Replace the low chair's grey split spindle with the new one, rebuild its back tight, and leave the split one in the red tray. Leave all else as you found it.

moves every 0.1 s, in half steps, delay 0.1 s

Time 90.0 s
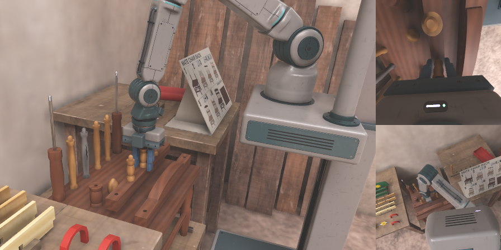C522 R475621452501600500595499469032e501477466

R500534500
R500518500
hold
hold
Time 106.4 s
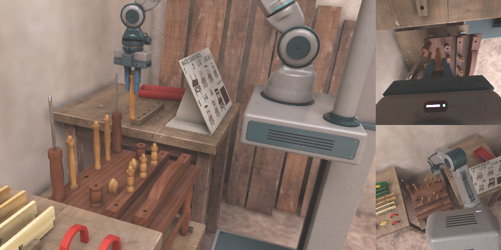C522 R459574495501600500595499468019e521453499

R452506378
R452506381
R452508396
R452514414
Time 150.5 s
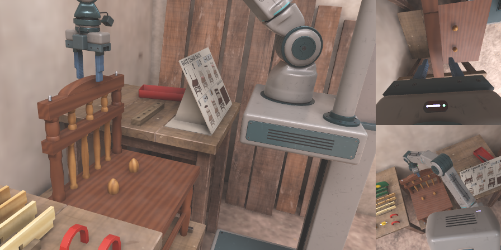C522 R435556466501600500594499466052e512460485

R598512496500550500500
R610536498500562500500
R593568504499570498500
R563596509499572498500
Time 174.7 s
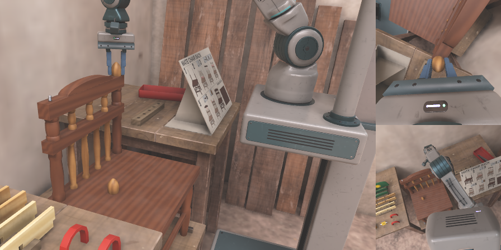C522 R445562502501600499403501474030e516456481

hold
R500500500500498500522
hold
hold
hold
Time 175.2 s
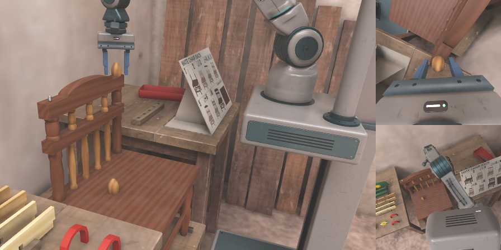C522 R445562502501600499403501474052e516456481

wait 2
R500472500
R502444499
R511440491500496500500
R524456478500490500500
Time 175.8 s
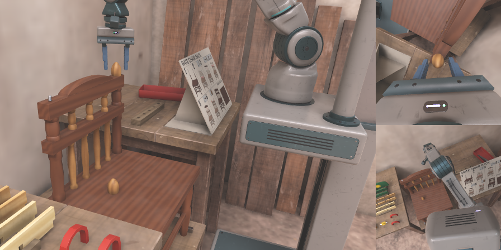C522 R445556502501600499404500473052e519453481

R542480454500480500500
R561502432500472500500
R572522413500464500500
R570538405500458500500
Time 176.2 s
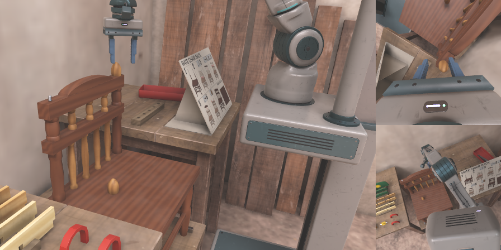C522 R454551493500600499408500460052e528447478

R545564407501458497500
R518588414501460497500
R496606424500464500500
R484612432498466501500
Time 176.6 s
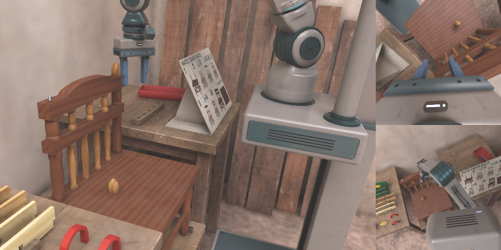C522 R464564473501600500425501434052e529446472

R481614434500468500500
R478616433500468500500
R477616431498468501500
R478614433498468501500
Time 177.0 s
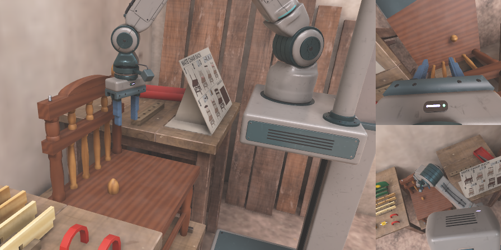C522 R461589458501600500443501418052e514461465

R480606439498470501500
R481594445500474500500
R486570459500480500500
R493544474499488503500
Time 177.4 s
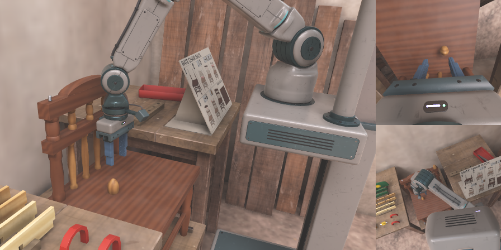C522 R457610446502600500461501408052e502480457

R495520489499494503500
hold
hold
hold
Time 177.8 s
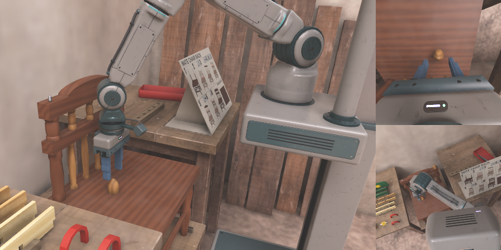C522 R455618441501600500469501405052e500485455

R500532500
R500562500
R500568500
R498550501
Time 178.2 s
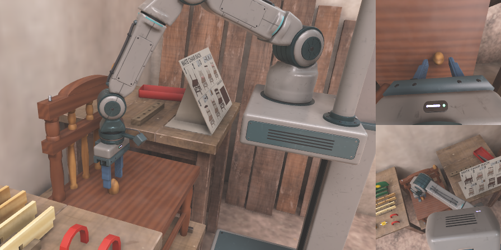C522 R455627441501600500469501405052e498490454

R501528502
R500510500
hold
R500498500500500500460
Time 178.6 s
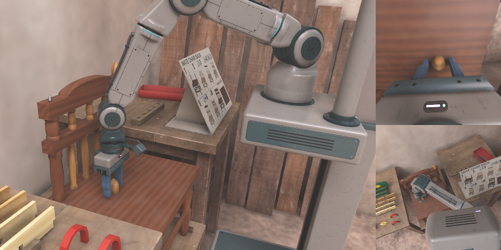C522 R455632441501600500469500405052e496496454

R500500500500500500460
R500500500500500500469
hold
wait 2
R500470500
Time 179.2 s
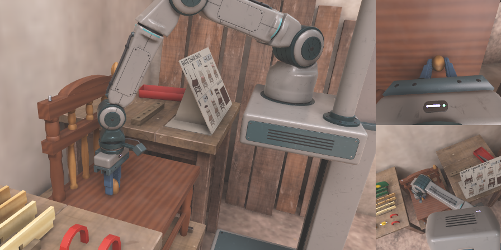C522 R455632441501600500469501405030e496496454

R501438502
R503404501
R502384499500494500500
R500372493500472500500
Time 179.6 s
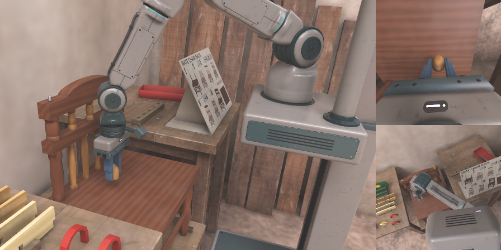C522 R455617441501600500469500405030e500486455

R500374488499444498500
R496386486501420497500
R493400485502404499500
R493408481500398500500
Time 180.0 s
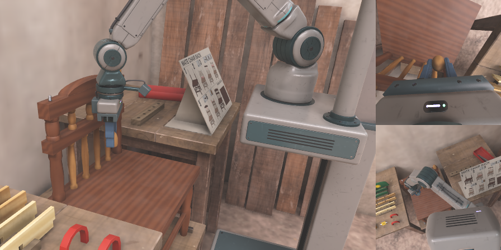C522 R455591438501600500516500401030e509469461

R494410480500396500500
R493412481500396500500
R490414480500398500500
R485422484500398500500
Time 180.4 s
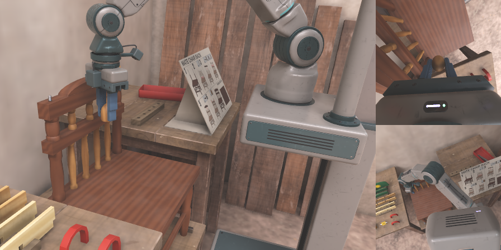C522 R454574435501600500575499433030e513460469

R479430485500398500500
R470442486500396500500
R462452489500396500500
R451464491500398500500
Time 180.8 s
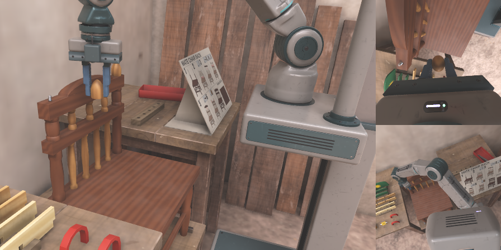C522 R448557431501600500599499515030e513459476

R444472494500398500500
R437482495500396500500
R433488496500396500500
R431490497500398500500
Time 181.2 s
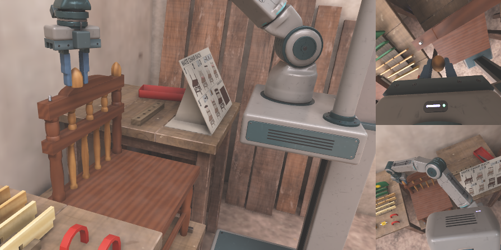C522 R435551430501600500561499580030e506468479

R436492496500402500500
R450504496499422503500
R466516498499446503500
R481526500500470500500
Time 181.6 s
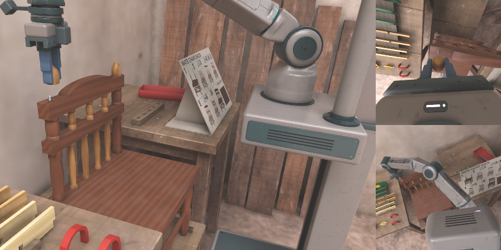C522 R424551429501600500505500600030e497482476

R493532500500488500500
R499530498
R502526499
R500522500
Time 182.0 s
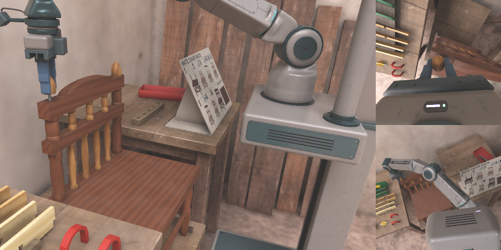C522 R421557429501600500492500600030e495487475

R498520501
R501512502
hold
R498502501
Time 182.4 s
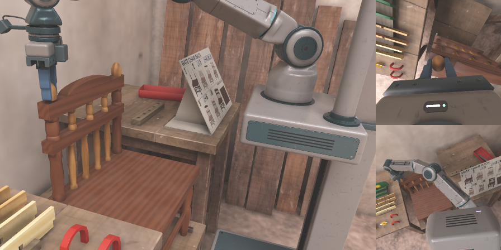C522 R421561429501600500492500600030e494488475

hold
hold
R498502501500550500505
R498502501500600500500
R498502501500620500500
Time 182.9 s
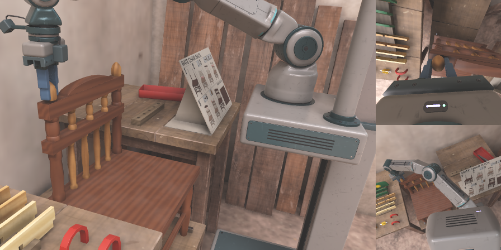C522 R421561429501600500516500599030e495487475

R498502501500620500500
R498502501500620500500
R498502501501620502500
R498502501501620502500
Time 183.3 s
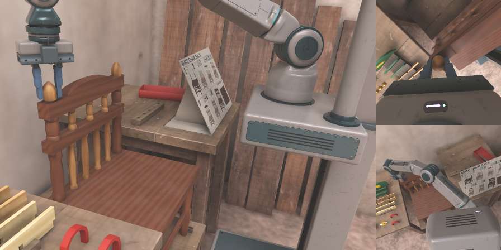C522 R421561429501600499581499558030e496485471

R499502503500620500500
R501502502500620500500
R501502502500620500500
R501502502500620500500
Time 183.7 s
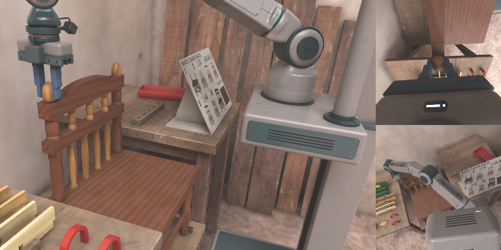C522 R421561429501600499593499462030e498483467

R501502502502620499500
R501502502500620500500
R501502502500618500500
R501502502500618500500
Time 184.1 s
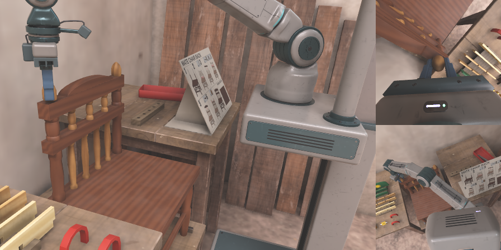C522 R421561429501600500538499408030e500481463

R501502502499620498500
R501502502499620498500
R501502502500620500500
R501502502500620500500
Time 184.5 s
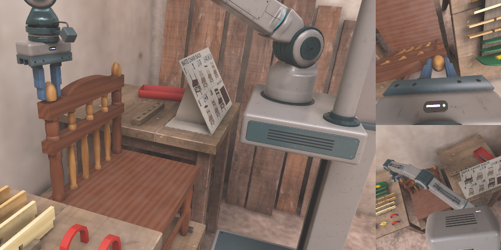C522 R421561429501600499443500418030e501481459

R501502502500620500500
R501502502500620500500
R500502500500618500500
R500502500500618500500
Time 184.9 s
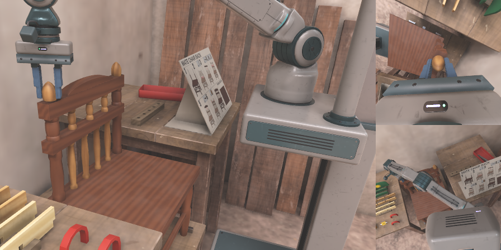C522 R421561429501600499400501494030e503481454

R500502500500620500500
R500502500500620500500
R500502500500604500508e501504490
R500502500500520500500
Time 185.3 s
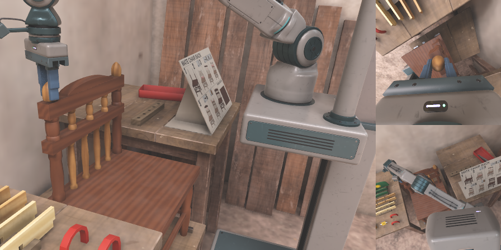C522 R421561429501600500432501573030e504482450

R500500500500430500514
R500500500500388500500
R500498500500380500500
R500498500500380500500
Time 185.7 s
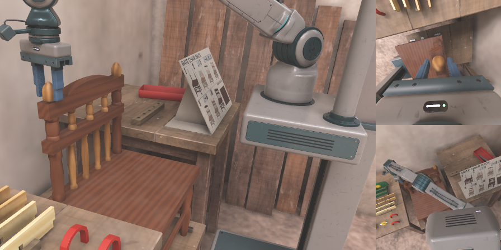C522 R421561429501600500410501543044e503481452

R498498501500380500500
R500498500500380500500
R501500502500382500500
R500500500500382500500
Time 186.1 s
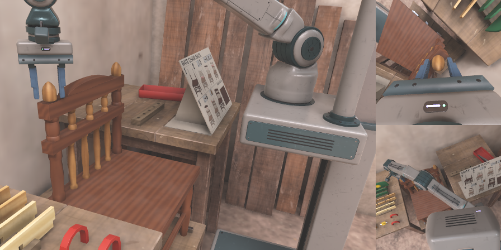C522 R421561429501600500415500447044e502481456

R500500500500380500500
R500500500500380500500
R501500502500380500500
R501500502502382499500
